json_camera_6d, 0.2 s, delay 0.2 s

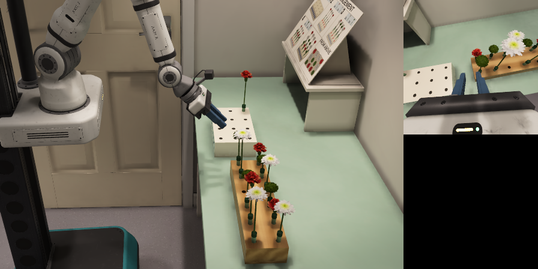R 63 -40 1493, 70 63 34, -7 53 -85, 24. Base. Camera 1750, 2 -85 -53
{"arm": {"position": [0.063, -0.040, 1.493], "rotation": [0.709, -0.572, -0.413, -0.067, 0.527, -0.847], "gripper": 0.024}, "base": [0.000, 0.000, 0.000]}

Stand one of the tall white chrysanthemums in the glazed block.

{"arm": {"position": [0.071, 0.006, 1.424], "rotation": [0.694, -0.553, -0.461, -0.145, 0.519, -0.842], "gripper": 0.024}, "base": [0.000, 0.000, 0.000]}
